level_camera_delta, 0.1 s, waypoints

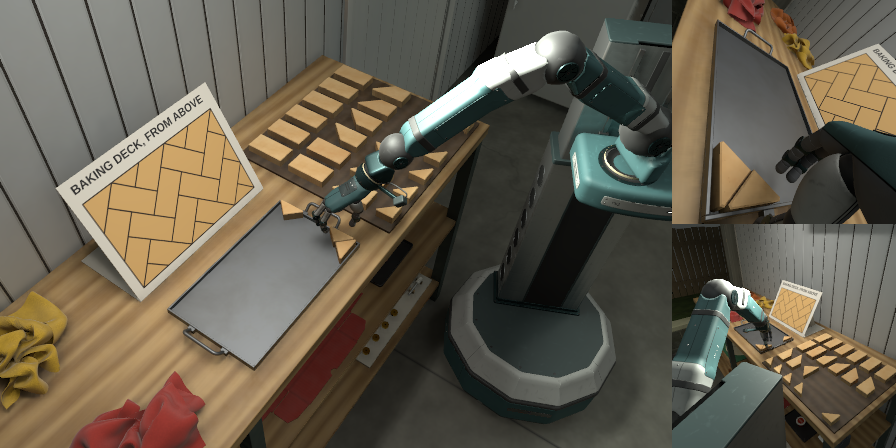R 35 1059 912, -5 100 7, -97 -3 -24, 50, tips 15 15 124, 21 79 126, 4 80 125. Base. Camera 1114, 2 76 65, 100 -3 0

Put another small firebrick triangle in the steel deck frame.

R503508498496504500500t500500500i500500500m500500500 B500500500
